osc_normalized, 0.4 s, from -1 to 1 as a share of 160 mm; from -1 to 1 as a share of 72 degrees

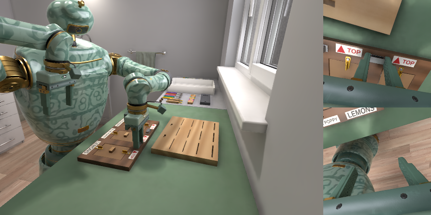R 322 -168 168, -15 -5 -99, 33 -95 0, 84. L 531 -11 31, 1 0 -100, 35 -94 0, 28. Base. Camera 926 -444 377, -53 78 -34, 82 57 2

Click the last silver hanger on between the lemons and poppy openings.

[0.000, 0.000, 0.000, 0.000, 0.000, 0.000, -0.52, 0.005, -0.002, 0.004, -0.003, -0.003, 0.000, 1.00, 0.000, 0.000, 0.000]
